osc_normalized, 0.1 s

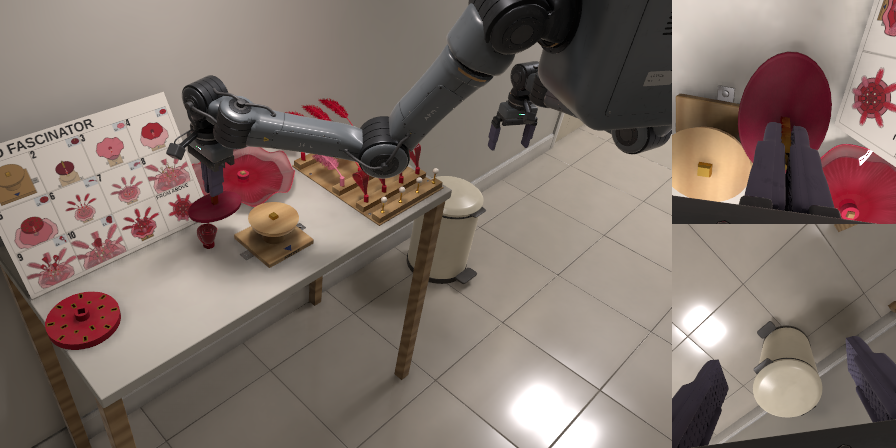R 509 -125 821, 0 0 -100, 0 100 0, 94. L 242 718 950, 0 0 -100, 86 51 0, 8. Base. Camera -804 737 1703, 75 -21 -63, -23 -97 5

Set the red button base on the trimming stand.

[0.000, 0.000, 0.000, 0.000, 0.000, 0.000, -1.00, -0.020, -0.125, -0.004, 0.000, 0.000, 0.000, 0.82, 0.000, 0.000, 0.000]
